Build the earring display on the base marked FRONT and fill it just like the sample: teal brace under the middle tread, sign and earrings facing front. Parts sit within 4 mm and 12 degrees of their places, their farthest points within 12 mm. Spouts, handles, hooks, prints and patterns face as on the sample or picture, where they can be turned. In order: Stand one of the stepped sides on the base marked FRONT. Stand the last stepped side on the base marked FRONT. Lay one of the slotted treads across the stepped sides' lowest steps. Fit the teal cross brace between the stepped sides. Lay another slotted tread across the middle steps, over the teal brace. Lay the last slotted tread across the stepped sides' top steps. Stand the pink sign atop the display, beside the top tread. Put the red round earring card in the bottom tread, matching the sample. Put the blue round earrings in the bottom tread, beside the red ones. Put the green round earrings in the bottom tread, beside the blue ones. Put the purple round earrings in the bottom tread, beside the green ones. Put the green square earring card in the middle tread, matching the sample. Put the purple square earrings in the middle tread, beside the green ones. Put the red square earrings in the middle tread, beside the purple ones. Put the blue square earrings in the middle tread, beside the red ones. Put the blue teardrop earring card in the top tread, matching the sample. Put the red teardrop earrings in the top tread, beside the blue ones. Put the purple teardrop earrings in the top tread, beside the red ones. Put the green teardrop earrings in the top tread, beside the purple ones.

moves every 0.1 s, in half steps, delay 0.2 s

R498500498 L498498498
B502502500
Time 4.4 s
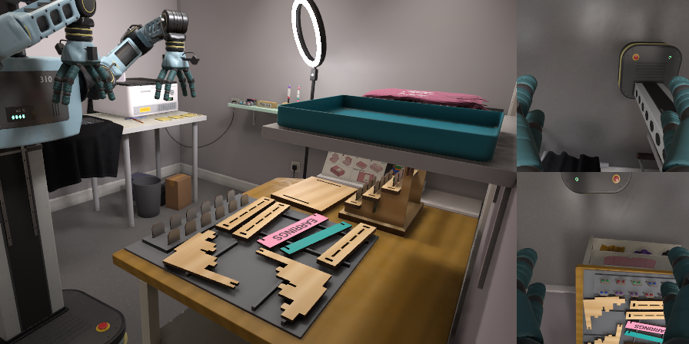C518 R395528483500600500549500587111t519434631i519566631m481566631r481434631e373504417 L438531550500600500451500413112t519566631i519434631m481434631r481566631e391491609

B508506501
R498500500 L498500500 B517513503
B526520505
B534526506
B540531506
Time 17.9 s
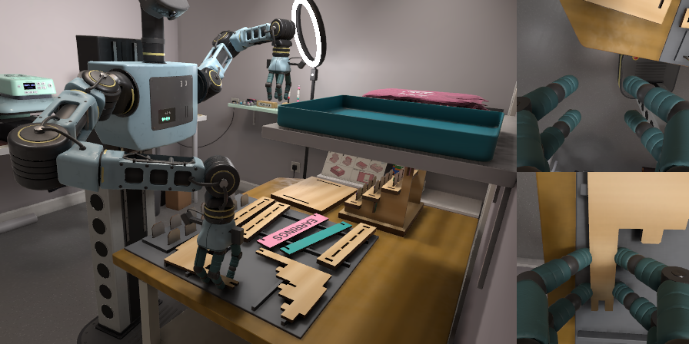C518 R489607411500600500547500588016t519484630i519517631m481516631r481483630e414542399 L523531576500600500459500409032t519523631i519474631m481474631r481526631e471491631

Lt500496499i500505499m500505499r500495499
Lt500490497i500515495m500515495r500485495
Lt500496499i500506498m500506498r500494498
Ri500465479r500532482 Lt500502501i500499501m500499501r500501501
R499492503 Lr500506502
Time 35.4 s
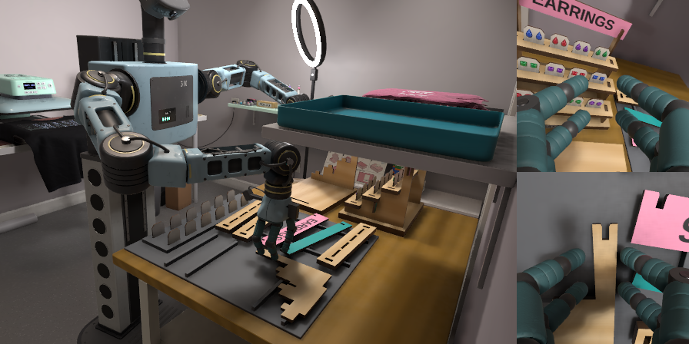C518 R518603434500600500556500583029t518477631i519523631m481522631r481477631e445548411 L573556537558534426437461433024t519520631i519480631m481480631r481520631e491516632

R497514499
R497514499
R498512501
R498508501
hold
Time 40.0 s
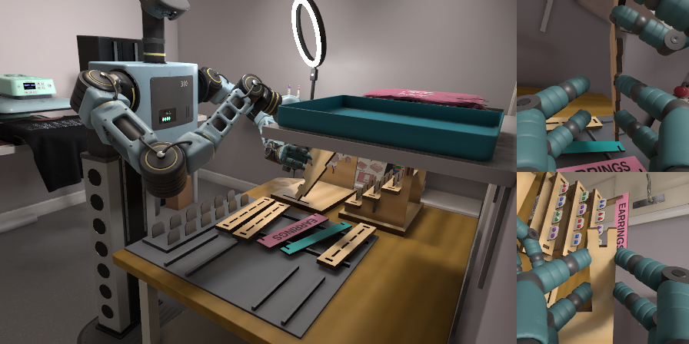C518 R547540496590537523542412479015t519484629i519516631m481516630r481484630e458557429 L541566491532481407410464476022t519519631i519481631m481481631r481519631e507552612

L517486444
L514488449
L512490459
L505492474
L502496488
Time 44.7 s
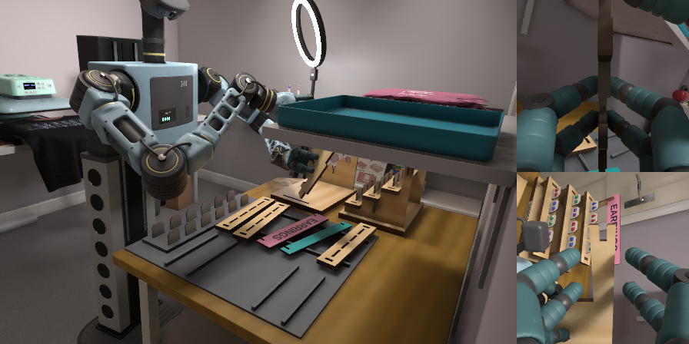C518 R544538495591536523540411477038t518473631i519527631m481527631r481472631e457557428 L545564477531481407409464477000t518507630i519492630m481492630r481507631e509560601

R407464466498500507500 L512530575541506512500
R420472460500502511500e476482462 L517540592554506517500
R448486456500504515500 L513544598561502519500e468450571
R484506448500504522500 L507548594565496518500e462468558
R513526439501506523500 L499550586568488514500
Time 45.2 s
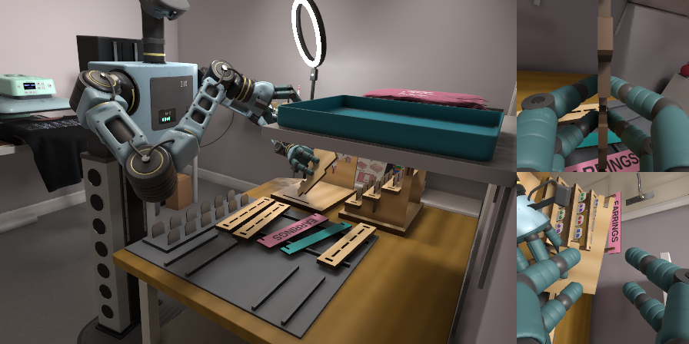C518 R526532489589540522544413477038t518473631i519527631m481527631r481472631e451555420 L548571491528510404412464471000t518507630i519492630m481492630r481507631e506548615

R526548425500508528500 L494548578567480512500
R524566409500512528500 L487546570565474511500
R504576395500514528500 L478540564563468507500
R485580390499516526500 L475536561560466506500
R473582386499516524500 L475534557555466504500
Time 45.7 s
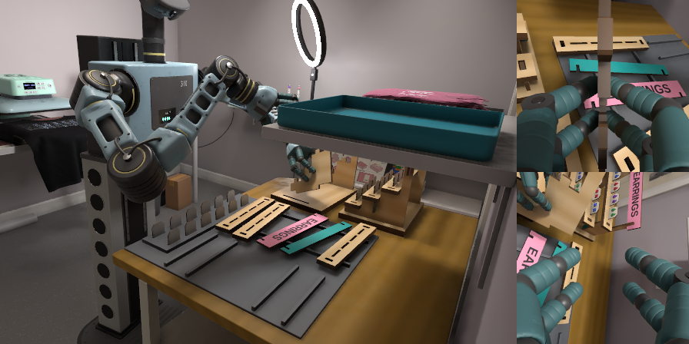C518 R529541473581556518559424473038t518473631i519527631m481527631r481472631e444555414 L547583510534557425420475445000t518507630i519492630m481492630r481507631e501544622

R473582386499516526500 L478532547546472503500
R481582385500516528500 L485530532534478504500
R489584384501516530500 L489526517522486502500
R491584385501516530500 L494516507
R488580389500516528500 L497508503
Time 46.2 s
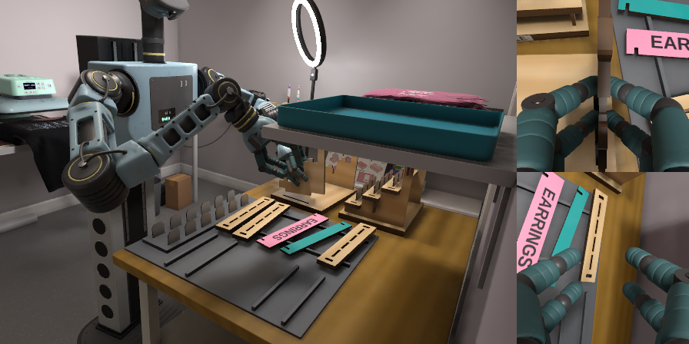C518 R525560448570571509569437466038t518473631i519527631m481527631r481472631e428556407 L543591521544579458435496424000t518507630i519492630m481492630r481507631e503547619

R484572399501514523500
R483560414499512520500
R484544438499508513500 Lt501473481i500542462
R489528461499506509500
R493514481
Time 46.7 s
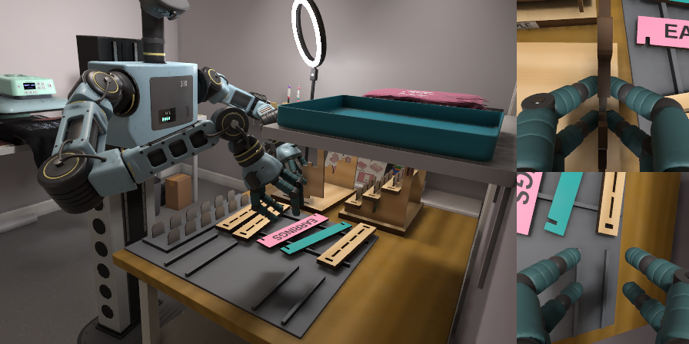C518 R522577425556583504576451458038t518473631i519527631m481527631r481472631e421555405 L542593522545581461436499423000t518507630i519492630m481492630r481507631e503548618

hold
hold
hold
hold
L498500501502498499500
L498502501
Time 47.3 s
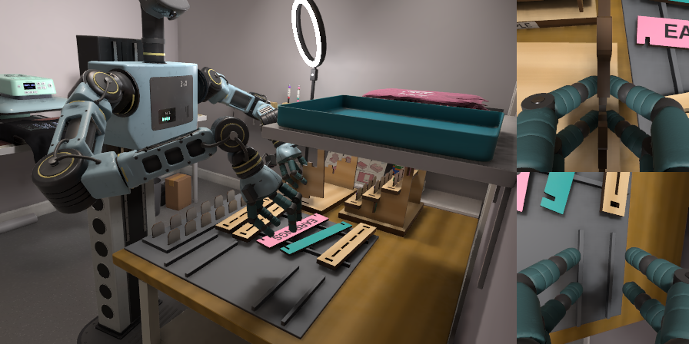C518 R521580421553585502577453456038t518473631i519527631m481527631r481472631e420555404 L542593522545581461436499423000t519507629i519492630m481492630r481507631e503548618

L498506501503498501500
L498508501
L498510501
L498512501
L498512501
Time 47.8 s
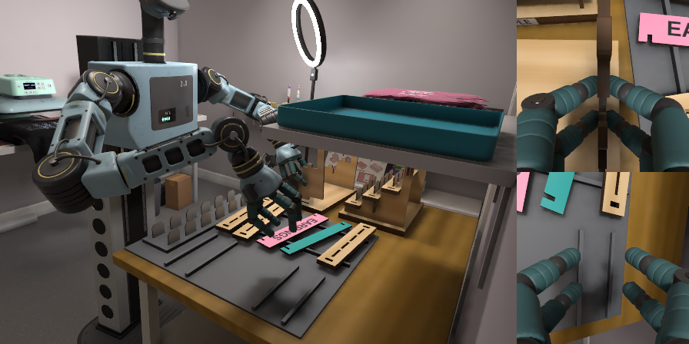C518 R521580421553585502577453456038t518473631i519527631m481527631r481472631e420555405 L542594522545581463437499422000t519507629i519492630m481492630r481507631e504549617

R498498501 L496512501
L496510501503500501500
L496510501503500503500
L498510501504500505500
L498510501504500505500
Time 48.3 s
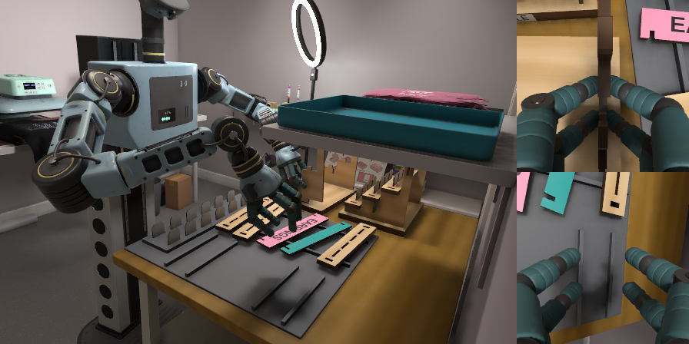C518 R521580421553585502577453456038t518473631i519527631m481527631r481472631e420555405 L542596522545582464437500422000t519507629i519492630m481492630r481507631e504550617

L498510501504500505500
L500510500504500505500
L500512500504500505500
L500512500504500505500
L500514500504500505500
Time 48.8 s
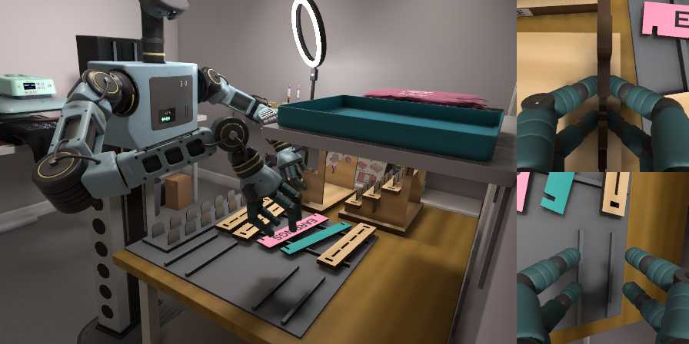C518 R521580421553585502577453456038t518473631i519527631m481527631r481472631e420555405 L543597521542584466437500422000t519507629i519492630m481492630r481507631e505551615

L500514500502500506500t499473482i500542461
L500516500
L498514501501500502500
L498512501
hold
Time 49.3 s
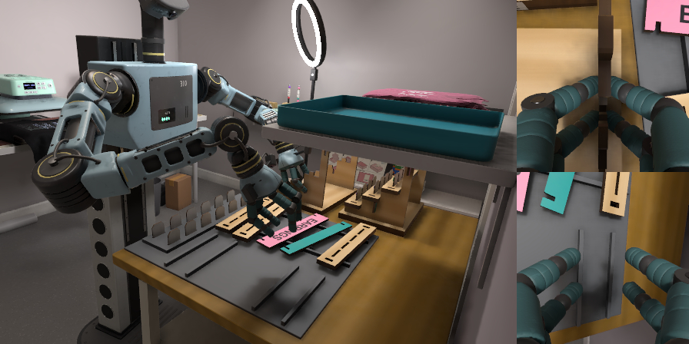C518 R521579421553585502577453456038t518473631i519527631m481527631r481472631e420555405 L543599521539586468437500422000t519507629i519493630m481492630r481507630e505552614

hold
L498510501501500502500t500482490i500531479m500530480r500469479
L499508503t500495498i500508496m500508496r500492496
Lt500501500i500498500m500498500r500502500
L499506503t500503500i500497500m500497500r500503500
L497494503t500507500i500493500m500494500r500508500
L495472504t500521501i500479500m500480500r500522500
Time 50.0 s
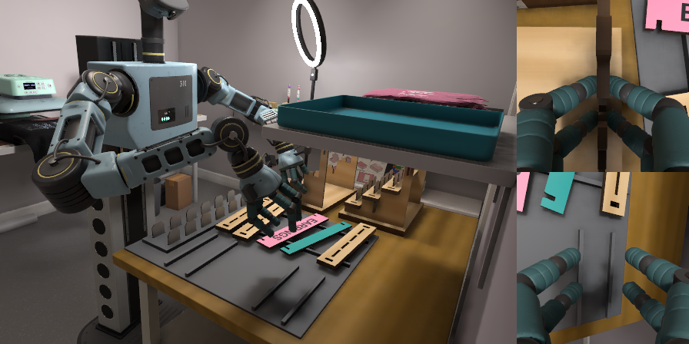C518 R521580421553585502577453456038t518473631i519527631m481527631r481472631e420555405 L543600521539586468437500422004t519510630i519490631m481489631r481510631e505552614

L491446506t500523501i500477500m500477500r500524500
L488430507t500516501i500483500m500483500r500517500
L488418507500498500500
L488418507501494502500m500497500
L484428502501486508500
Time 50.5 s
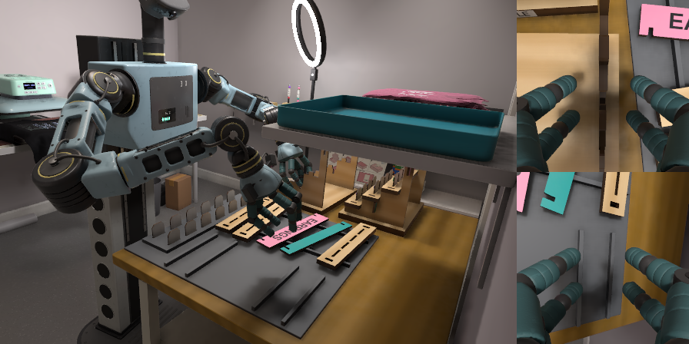C518 R521579421553585502577453456038t518473631i519527631m481527631r481472631e420555404 L541589522539586468437500422049t519533631i519468631m481468631r481533631e506548615

L475446497500474515500
L466470485500462522500
L459490477499450526500
L453504469499444530500
L449510462497440531500
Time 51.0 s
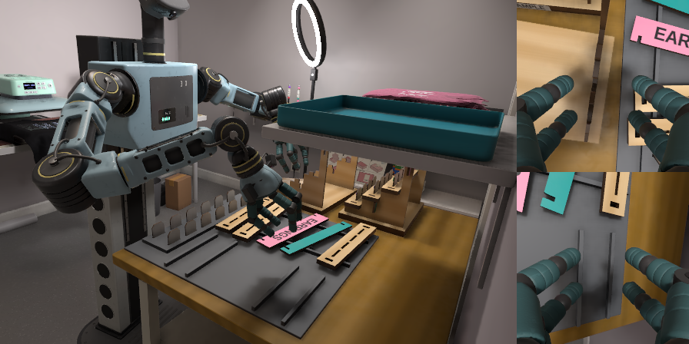C518 R521580421553585502577453456038t518473631i519527631m481527631r481472631e420555404 L536578521535591476456493410050t519533631i519467631m481467631r481533631e511549608

L446512457495440532500e526520425
L448516454495440530500e529498433
L449518451496438527500e531484443
L449526451495438526500e526482440
L447532452497436525500e520488441
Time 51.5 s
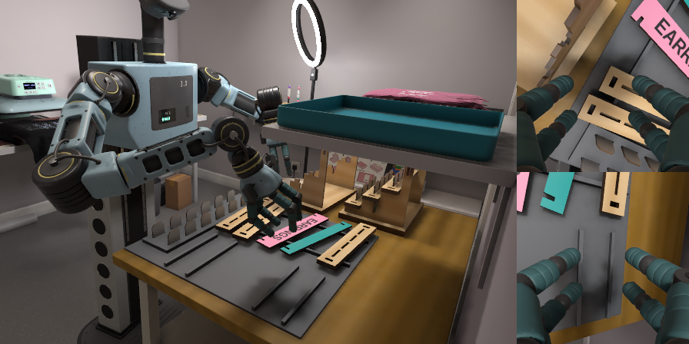C518 R521580421553585502577453456038t518473631i519527631m481527631r481472631e420555404 L524582512521597486503485401050t519533631i519467631m481467631r481533631e518552592

L447536452497436525500e512500442
L445536453500434522500e510500438
L443536454502434521500e505508436
L441532454503434518500e504500434
L441530454504436516500e498508434
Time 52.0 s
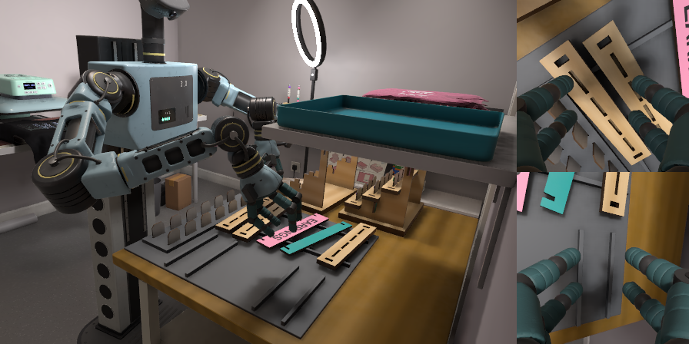C518 R521580421553585502577453456038t518473631i519527631m481527631r481472631e420555404 L512590501509599493553490416050t519533631i519467631m481467631r481534631e521551578

L448530460505442513500e494508442
L455534468504450511500e494506453
L469536480503462507500e495504472
L483534489501476504500
L493522498501488502500
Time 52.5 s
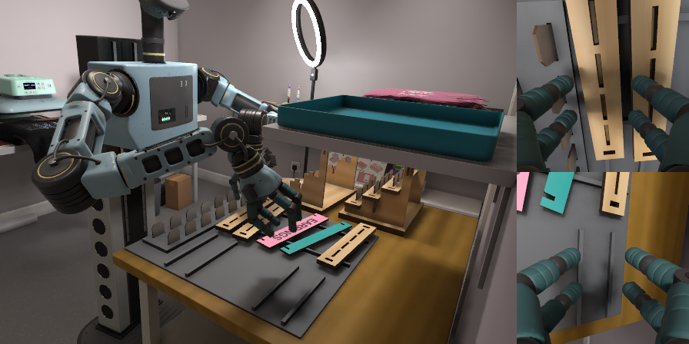C518 R521580421553585502577453456038t518473631i519527631m481527631r481472631e420555404 L501597492501600500583499445050t519533631i519467631m481467631r481534631e520552566

L496510501
L499502503
hold
hold
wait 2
L500498504
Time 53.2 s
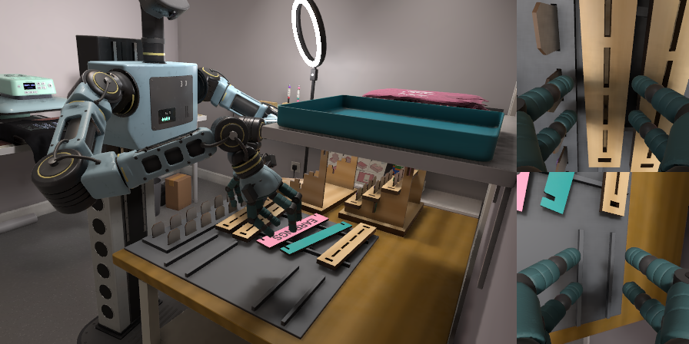C518 R521580421553585502577453456038t518473631i519527631m481527631r481472631e420555404 L501600492500600500586500449050t519533631i519467631m481467631r481533631e520553565

hold
hold
L501500502
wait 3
L499504503
L501508502
L501512502
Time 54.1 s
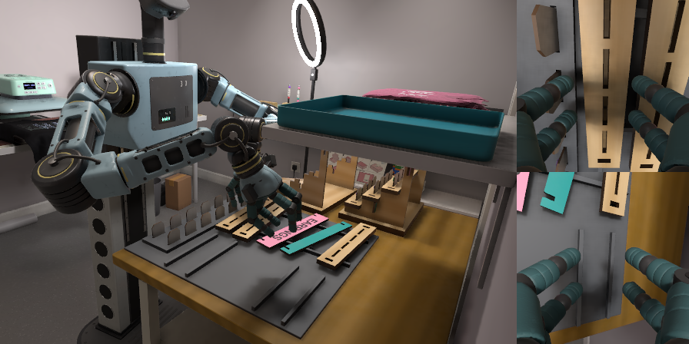C518 R521580421553585502577453456038t518473631i519527631m481527631r481472631e420555404 L501600492500600500586500449050t519533631i519467631m481467631r481533631e520553566

L501512502
L499512503
L499512503
L499514503
L499514503
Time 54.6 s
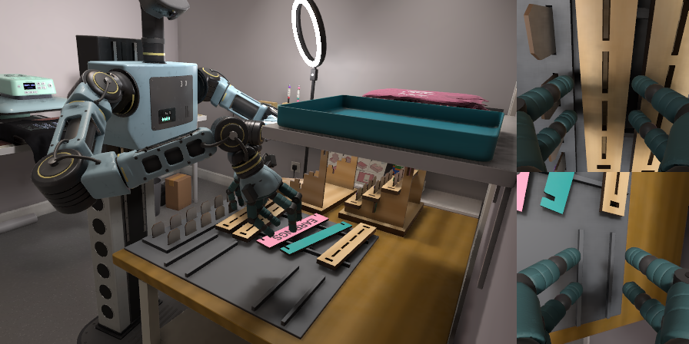C518 R521580421553585502577453456038t518473631i519527631m481527631r481472631e420555404 L501603492500600500586500449050t519533631i519467631m481467631r481533631e519554566

L499512503
L498508501
hold
hold
hold
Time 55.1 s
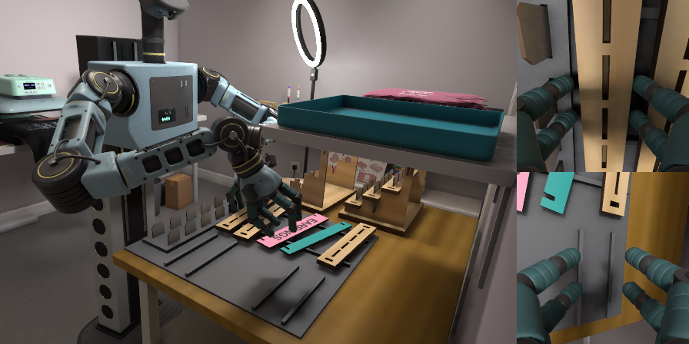C518 R521580421553585502577453456038t518473631i519527631m481527631r481472631e420555404 L501606492500600500586500449050t519533631i519467631m481467631r481533631e519555566

Lt500495500i500505500m500505500r500495500
hold
Lt500495500i500505500m500505500r500495500
Lt500498500i500505500m500505500r500495500
Lt500487496i500519495m500518495r500481495
Lt500475491i500536486m500536486r500464486
Lt500469487i500544478m500544478r500456477
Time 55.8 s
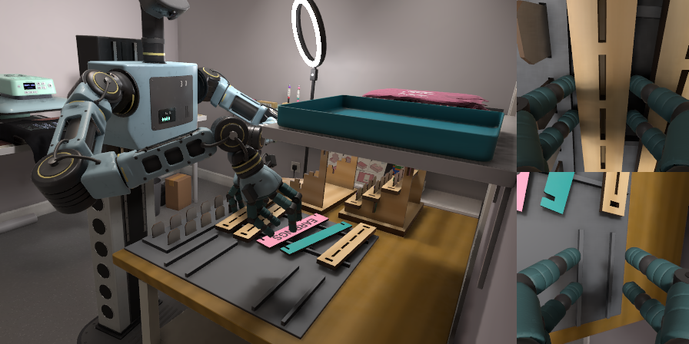C518 R521580421553585502577453456038t518473631i519527631m481527631r481472631e420555404 L501606492500600500586500449043t519529631i519470631m481471631r481530631e519555566

Lt500473489i500541480m500541480r500460480
L499498503t500476491i500538483m500538483r500463483
L499486503t499477492i500536484m500536484r500465485
L500470504t499478493i500535485m500535485r500467486
L502444506t500479493i500534486m500534486
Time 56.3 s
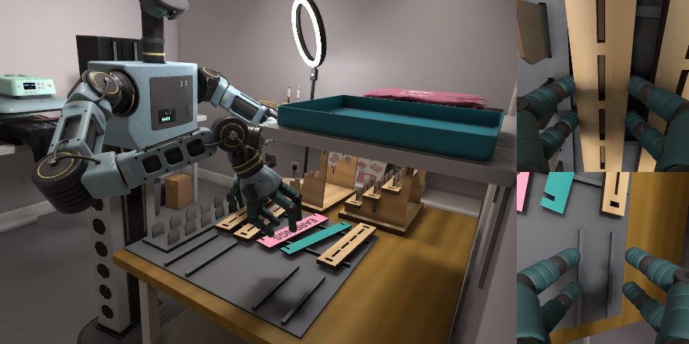C518 R521580421553585502577453456038t518473631i519527631m481527631r481472631e420555404 L501606492500600500586500449039t519526630i519471631m481472631r481527631e519555566

L503424514m500533486r500468487
L508422527499500503500i500533487m500533487e521454522
L516434547500500504500t500480494r500469488e522452545
L530462576498500507500e513464583
L543486604498502507500
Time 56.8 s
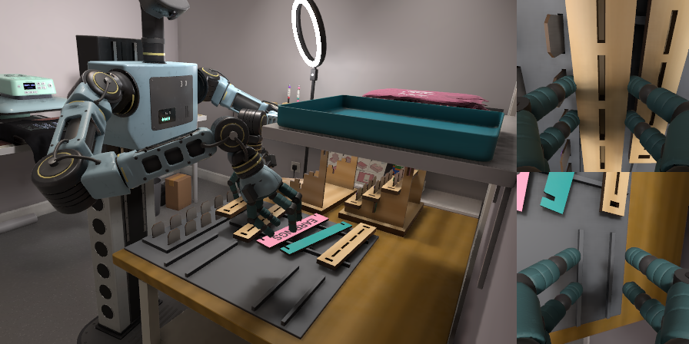C518 R521580421553585503577453456038t518473631i519527631m481527631r481472631e420555404 L502592495499600499586500449039t519527630i519471631m481472631r481527631e522548570

L556496626
L565494638501504504500
L568490641505504502500
L568490641
L566498642506502500500
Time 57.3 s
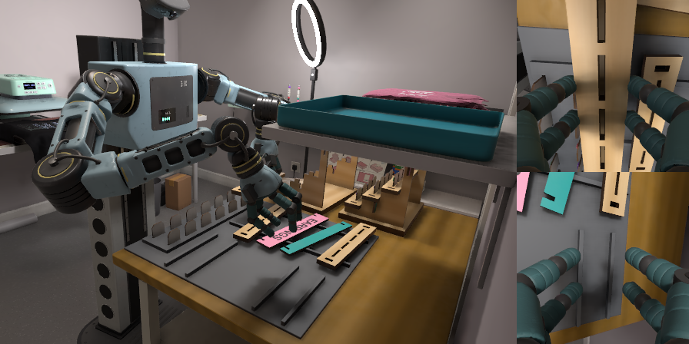C518 R521580421553585502577453456038t518473631i519527631m481527631r481472631e420555404 L513589519495600498585503448039t519527630i519471631m481472631r481527631e519542599

L567506639506502498500
L578510622505506496500
L590508598502510495500
L600508564500514496500
L598510537500516494500
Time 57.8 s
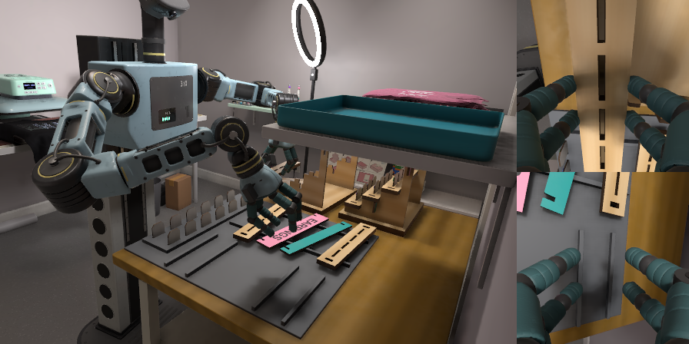C518 R521579421553585502577453456038t518473631i519527631m481527631r481472631e420555404 L529589548496600501584504446039t519527630i519471631m481472631r481527631e506534620

L575516516498514494500
L545522506498510494500
L520518503
hold
hold
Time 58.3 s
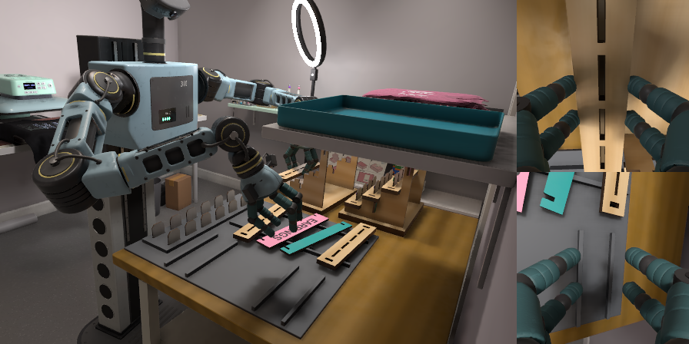C518 R521580421553585502577453456038t518473631i519527631m481527631r481472631e420555404 L546593554499600500578501438039t519527630i519471631m481472631r481527631e507535620

hold
L497498499
hold
L497500499
L499502498500502500500
L501506497
L502508495501504502500
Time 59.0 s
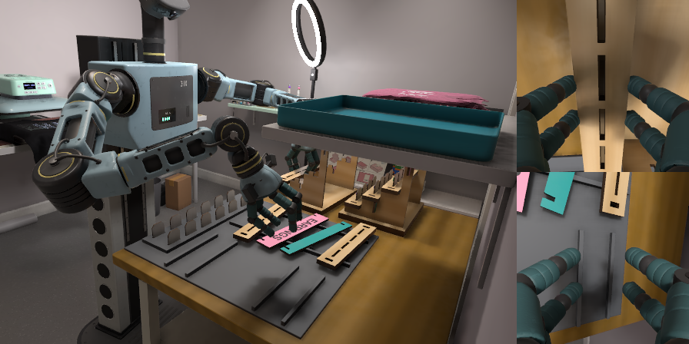C518 R521580421553585502577453456038t518473631i519527631m481527631r481472631e420555404 L547593554500600500578500437039t519527630i519471631m481472631r481527631e507535619

L502510495
L501510497
L500512500
L498512501
L498512501
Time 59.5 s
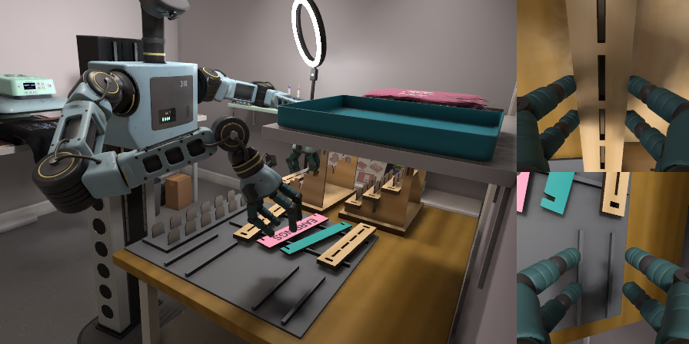C518 R521580421553585502577453456038t518473631i519527631m481527631r481472631e420555404 L548596553499600500577501436039t519527630i519471631m481472631r481527631e508536618

L497512499
L497512499
L497510499t500481494m500532487r500470488
L497508499
hold
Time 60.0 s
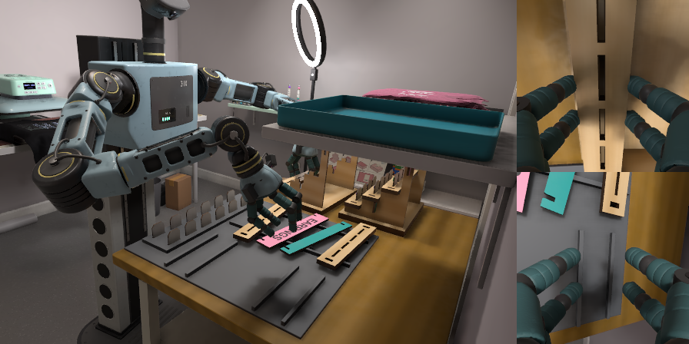C518 R521580421553585502577453456038t518473631i519527631m481527631r481472631e420555404 L548599553499600500577501436039t519527630i519471631m481472631r481527631e508537618

hold
hold
R503504507501502504500t500499500i500501500m500501500 L497502499t500490498i500518495m500517495r500484496
R508510516501506508500 Lt500501500i500501500m500501500r500501500
R519522531505512517500 Lt500502500i500498500m500498500r500502500
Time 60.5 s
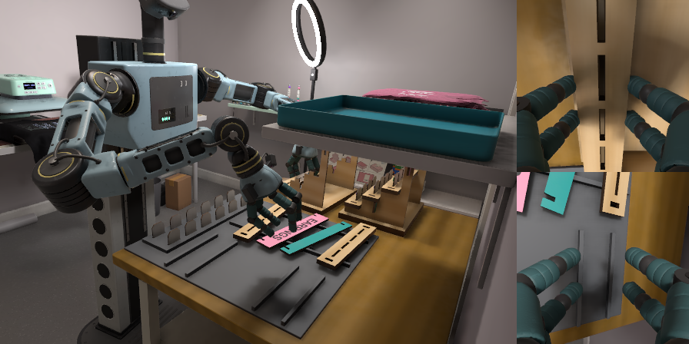C518 R521580421553585502577453456038t518473631i519527631m481527631r481472631e421555405 L548599553499600500577501436040t519527630i519471631m481472631r481528631e508537618

R529534547506518526500 L498498501t500504500i500496500m500496500r500504500
R540546564508524536500 L498488501t500509500i500491500m500491500r500509500
R545554577508530542500 L498474501t500509500i500491500m500491500
R547558587508532546500 L494452496502496499500t500506500i500495500m500495500
R545560588506532547500 L489432487504492500500i500499500
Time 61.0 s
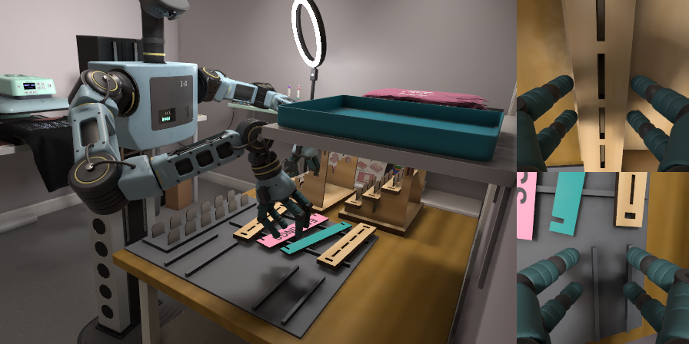C518 R528588432534594501577473443039t518472631i519528631m481528631r481472631e438558413 L548598553499600500577501436057t519536631i519463631m481464631r481535631e508536618

R538554582504528543500 L474414467508482503500r500501500
R529546568501524536500 L458404448510474505500
R518536547501518525500 L444398434510466503500
R508528525501512513500 L436396431506462500500e542482443
R501516508500506504500 L436408435500462496500e534470455
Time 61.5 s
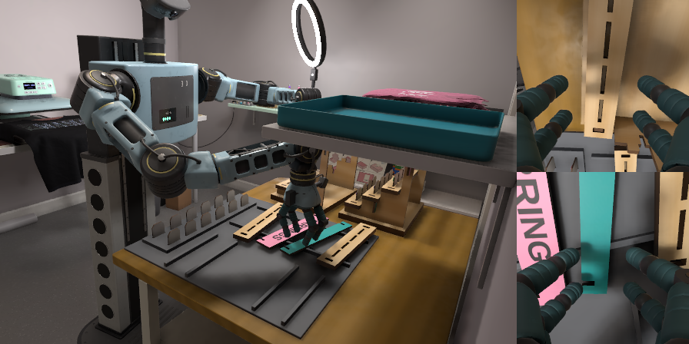C518 R536600448502600500568498427039t518472631i519528631m481528631r481472631e460556432 L542579546497600505585505448060t519538631i519462631m481462631r481538631e513535612

L439424444494464496500e524470467
L450448460490470495500
L466468475490480497500
R498500501 L482484486493488498500
L491494495
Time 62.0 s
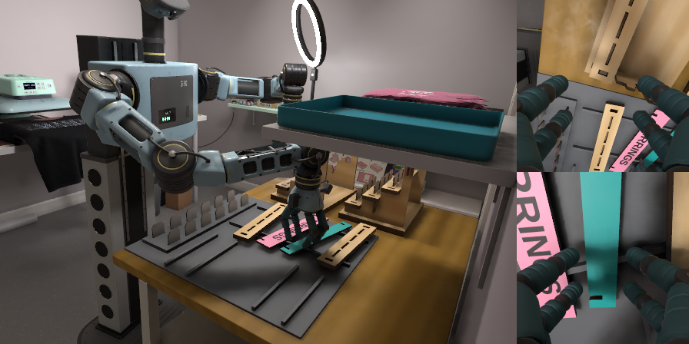C518 R536602450500600500566500425039t518472631i519528631m481528631r481472631e462556434 L530564535500600501595500470060t519538631i519462631m481462631r481538631e517530606

hold
hold
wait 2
L497498497
hold
L497498497
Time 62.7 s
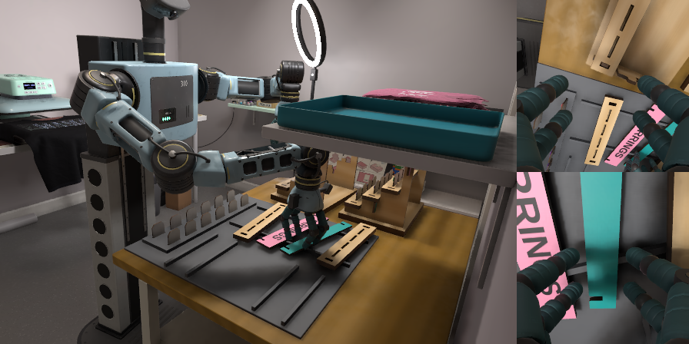C518 R536603450500600500566500425039t518472631i519528631m481528631r481472631e462556434 L529564534500600500596500473060t519538631i519462631m481462631r481538631e517530606

hold
hold
R497508499
R498518501502500499500
R498522501
R498520501
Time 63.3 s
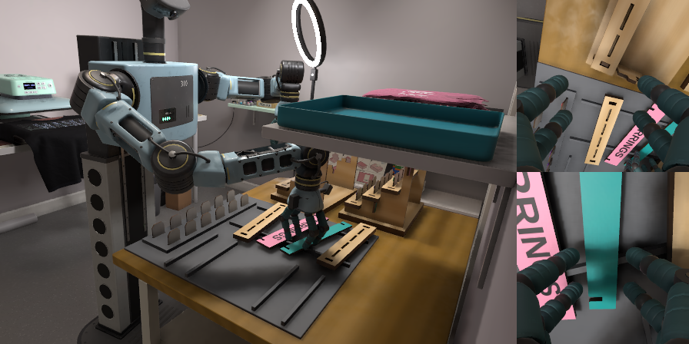C518 R536604450500600500566500425039t518472631i519528631m481528631r481472631e461556434 L529563534500600500596500473060t519538631i519462631m481462631r481538631e517530606

R497512499
R497510499
R497508499500500500500r500499501
Rr500498501
hold
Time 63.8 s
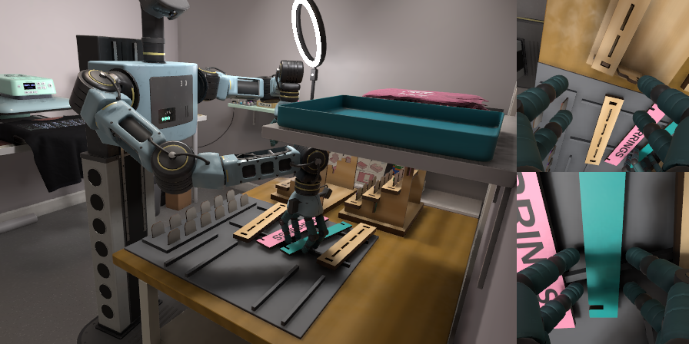C518 R536606450500600501566501425039t518472631i519528631m481528631r481473630e462557435 L529563534500600500596500473060t519538631i519462631m481462631r481538631e517530606

hold
Rr500498502
Rr500497502
R497508497
R496508495
Rr500496502
Rr500498501
R496498500
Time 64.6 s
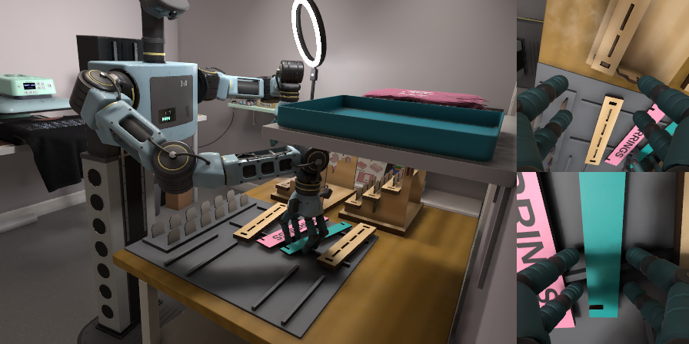C518 R536607450499600501566501425039t518472631i519528631m481528631r481471631e461557435 L529564534500600500596500473060t519538631i519462631m481462631r481538631e517530606

hold
hold
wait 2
Ri500501500r500500499
hold
Rt500505500i500496500m500495500r500507499 Lt499488501i500512500m500512500r500488500
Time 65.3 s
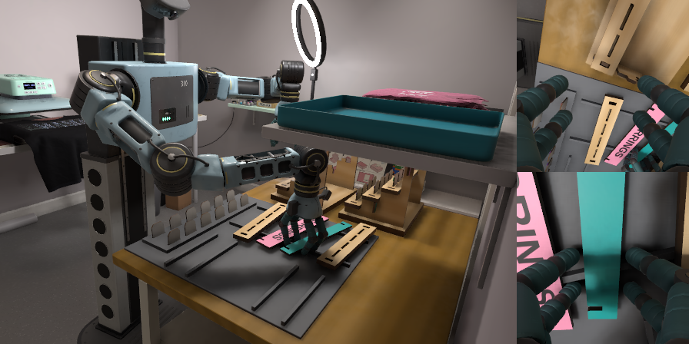C518 R536607449500600500567500425039t518472631i519528631m481528631r481471632e461557434 L529563534500600500596500473060t519538631i519462631m481462631r481538631e517530606

Rr500508500
Rt500505500i500495500r500505500 Lt500488500i500512500m500512500r500488500
Rt500505500i500495500m500496500r500505500 Lt500492500i500512500m500512500r500489500
Rt500505500i500496500m500496500r500505500 Lt500491498i500513497m500513497r500487497
Rt500501500i500499500m500499500r500502500 Lt500496500i500504500m500504500r500496500
Rt500512495i500480493m500481493r500519493 Lt500491497i500513496m500512496r500488496
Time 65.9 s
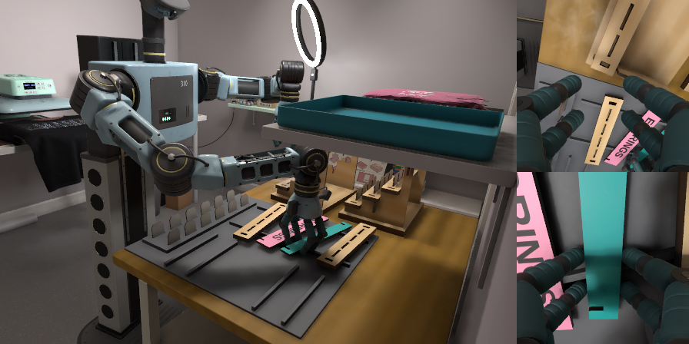C518 R536607449500600500566500425029t518478631i519523631m481523631r481477631e461557434 L529563534500600500596500473030t519523631i519477631m481477631r481523631e517530606

Rt500523489i500465482m500465482r500534482 Lt500482493i500526488m500525489r500475489
Rt500526487i500461478m500461478r500538478 Lt500496499i500506499m500506499r500494499
Rt500524489i500463480m500463480r500536480 Lt500507503i500490504m500491504r500509504
R497492499 Lm500487505
R497482499i500462479
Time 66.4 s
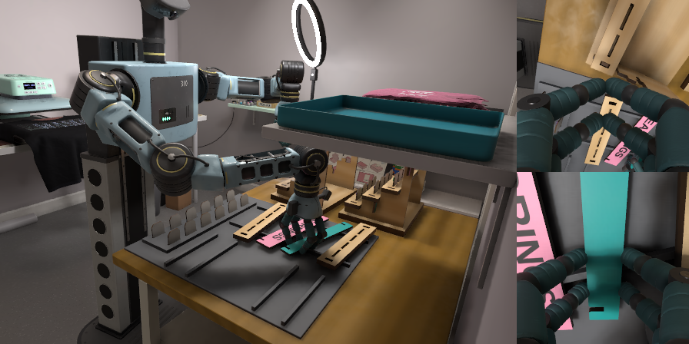C518 R536607449500600500566500425025t518481630i519522631m481522630r481480631e461557434 L529563534500600500596500473000t519511628i519494626m481492627r481508627e517530606

R496464501499498496500
R495448504494494491500e496486480
R494440511486490482500
R488444518478484472500
R482452526473478463500 L497496497
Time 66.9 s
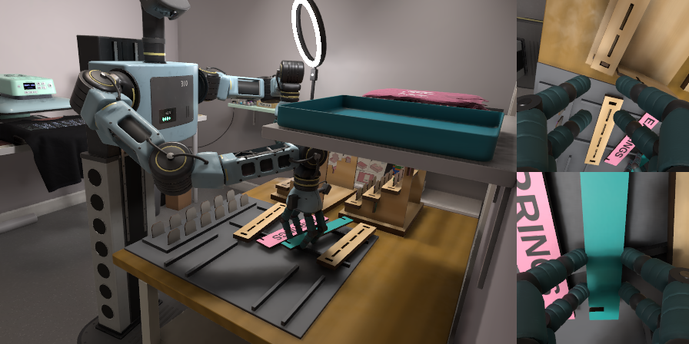C518 R536600450503600498568496427025t518481630i519522631m481522630r481480631e460556431 L529564534500600500596500473021t519519631i519481631m481481631r481518631e517530606

R476460533471474458500 L498494494
R473462534469472454500 L503488490502498499500
R471460535468472452500 L509480484503496497500e513478478
R469456536470474450500 L515474473503496497500e518468465
R470452538471474447500 L519470460503496497500e524464456
